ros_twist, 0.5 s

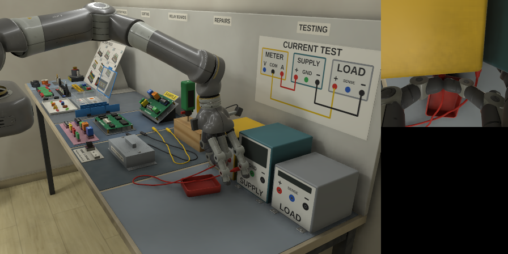R 602 -251 61, 9 -12 -99, -14 -98 11, 0, tips 0 -14 160, 30 94 177, 0 7 162, -30 94 177. Base. Camera 28 -950 509, 53 77 -35, 83 -56 0

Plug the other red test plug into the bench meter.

twist: {linear: {x: 0.007, y: -0.001, z: 0.001}, angular: {x: 0.00, y: 0.00, z: 0.00}}
gripper: {position: 0.000}
thumb: {thumb_x: 0.000, thumb_y: 0.000, thumb_z: 0.000}
index: {index_x: 0.000, index_y: 0.000, index_z: 0.000}
middle: {middle_x: 0.000, middle_y: 0.000, middle_z: 0.000}
ring: {ring_x: 0.000, ring_y: 0.000, ring_z: 0.000}
cmd_vel: {linear: {x: 0.001, y: 0.000}, angular: {z: 0.001}}
